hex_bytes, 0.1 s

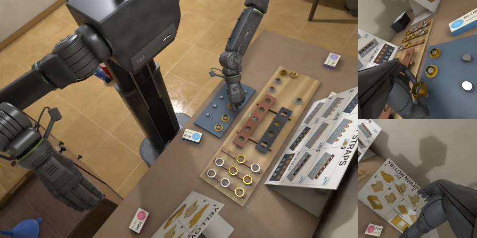R -297 495 155, 0 100 0, 73 0 -68, 81, tips 13 -10 103, 18 89 104, 3 90 105, -11 90 102, -24 88 86. L 81 871 575, 0 100 1, -13 0 99, 17, tips 14 -18 91, 14 -59 92, 5 -37 56, -9 -35 49, -18 -34 45. Base. Camera 1690, -15 84 52, 99 17 0

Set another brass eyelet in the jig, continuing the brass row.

8008008008008008000008008008008008008008008008008008008008008008007E780483B800800800F93800800800800800800800800800800800800800800800800800800
